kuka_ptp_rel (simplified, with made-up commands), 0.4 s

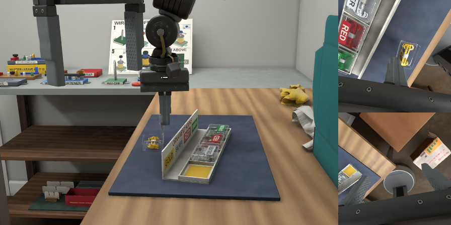R joints 43 -13 -12 68 -3 -113 20, 628 -81 1068, 0 0 -100, 0 -100 0, 110. L joints 68 38 -116 98 -52 -22 -83, 412 290 874, 0 0 -100, -75 -66 0, 0. Torso joints 945. Camera 987 -378 1138, -62 74 -27, 77 64 -2

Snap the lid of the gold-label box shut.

R: PTP_REL {A1 0.03, A2 -0.01, A3 -0.02, A4 -0.07, A5 0.01, A6 0.03, A7 0.02}
L: PTP_REL {A1 -3.80, A2 -2.47, A3 -0.35, A4 0.08, A5 1.62, A6 -3.84, A7 1.75}
